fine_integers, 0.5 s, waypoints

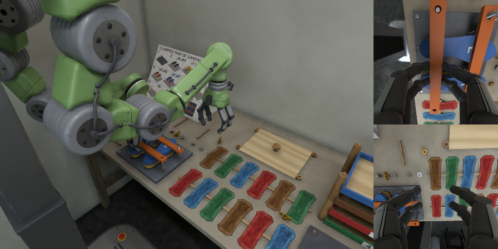R 467 -201 180, 0 0 -100, 1 -100 0, 55, tips 18 -36 146, 18 35 146, -18 36 147, -18 -36 147. L 282 -2 83, 0 0 -100, 100 1 0, 18, tips 18 17 146, 18 -17 146, -18 -17 146, -18 17 146. Base. Camera -137 -621 709, 59 55 -59, 67 -74 -1
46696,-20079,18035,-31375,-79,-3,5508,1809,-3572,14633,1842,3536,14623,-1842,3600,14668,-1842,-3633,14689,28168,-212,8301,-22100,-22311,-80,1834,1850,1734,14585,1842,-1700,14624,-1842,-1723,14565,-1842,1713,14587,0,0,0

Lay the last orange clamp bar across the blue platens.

46676,-20081,18045,-31373,-80,-20,5589,1809,-3562,14637,1842,3490,14628,-1842,3574,14625,-1842,-3624,14696,28127,-259,6677,-22110,-22310,-86,366,1850,284,14020,1842,550,13655,-1842,333,13715,-1842,-442,13634,-14,-2,0
